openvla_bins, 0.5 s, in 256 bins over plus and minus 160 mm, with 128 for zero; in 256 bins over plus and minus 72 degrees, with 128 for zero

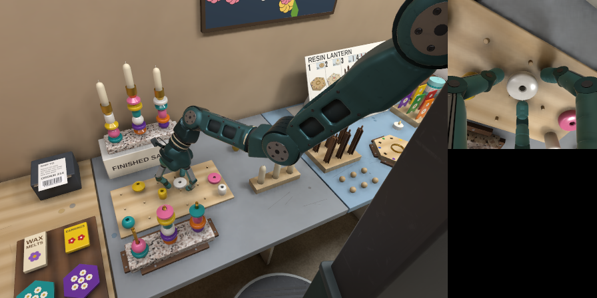R -142 104 919, -2 73 68, 92 -25 30, 55, tips 0 -36 152, 31 18 153, -31 18 153. Base. Camera 730, 3 -73 -68

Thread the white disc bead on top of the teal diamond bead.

128 128 128 128 128 128 69 128 134 128 122 125 128 134 125 128 128 128 128
